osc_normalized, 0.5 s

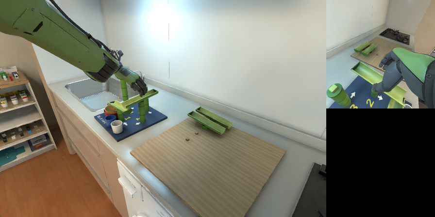R 355 -629 199, 5 -40 -92, -98 -19 3, 54, tips 15 12 124, 21 81 125, 4 81 125, -12 81 121. Base. Camera -345 -213 532, 68 -55 -48, -64 -77 -3

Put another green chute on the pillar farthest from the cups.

[0.002, -0.003, 0.041, 0.011, 0.028, 0.074, -0.13, 0.000, 0.000, 0.000, 0.000, 0.000, 0.000, 0.000, 0.000, 0.000, 0.000, 0.000, 0.000, 0.000, 0.000, 0.000]
